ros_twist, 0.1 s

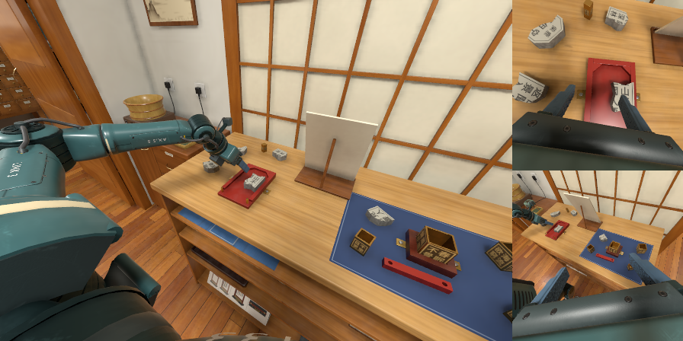R 286 -255 398, 64 44 -63, 61 -79 7, 110. L 534 398 85, 55 -8 -83, -13 -99 0, 80. Base. Head 32 36. Camera 103 46 464, 68 43 -59, 53 -85 0

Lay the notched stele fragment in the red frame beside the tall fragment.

right_twist: {linear: {x: 0.000, y: 0.000, z: 0.000}, angular: {x: 0.00, y: 0.00, z: 0.00}}
right_gripper: {position: 0.110}
left_twist: {linear: {x: -0.013, y: 0.204, z: -0.014}, angular: {x: 0.00, y: 0.00, z: -0.44}}
left_gripper: {position: 0.080}
cmd_vel: {linear: {x: 0.000, y: 0.000}, angular: {z: 0.00}}
head: {pan: 0.00, tilt: 0.00}
